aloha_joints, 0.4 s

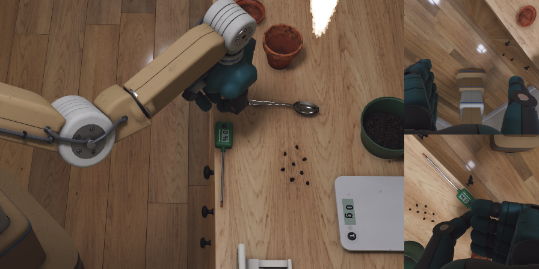R joints 32 33 66 -149 100 86, 574 -454 120, 0 0 -100, 0 100 0, 0, tips 0 0 181, 43 9 145, 14 9 145, -14 9 145, -43 9 145. L joints 82 -4 24 13 -100 114, 684 -9 303, -1 0 -100, 0 -100 0, 156, tips 0 97 180, 43 -93 183, 14 -93 183, -14 -93 183, -43 -93 183. Torso joints 684. Camera -8 -938 1335, 36 33 -87, 71 -71 2
[1.424, -0.070, 0.422, 0.228, -1.739, 1.990, 1.00, 0.000, 0.097, 0.180, 0.043, -0.093, 0.183, 0.014, -0.093, 0.183, -0.014, -0.093, 0.183, -0.043, -0.093, 0.183, 0.565, 0.575, 1.147, -2.607, 1.740, 1.506, 0.00, 0.000, 0.000, 0.181, 0.043, 0.009, 0.145, 0.014, 0.009, 0.145, -0.014, 0.009, 0.145, -0.043, 0.009, 0.145, 0.684]

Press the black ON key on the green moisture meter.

[1.428, -0.070, 0.412, 0.229, -1.732, 1.989, 1.00, 0.000, 0.097, 0.180, 0.043, -0.093, 0.183, 0.014, -0.093, 0.183, -0.014, -0.093, 0.183, -0.043, -0.093, 0.183, 0.560, 0.620, 1.323, -2.538, 1.903, 1.594, 0.00, 0.000, 0.000, 0.181, 0.043, 0.009, 0.145, 0.014, 0.009, 0.145, -0.014, 0.009, 0.145, -0.043, 0.009, 0.145, 0.684]
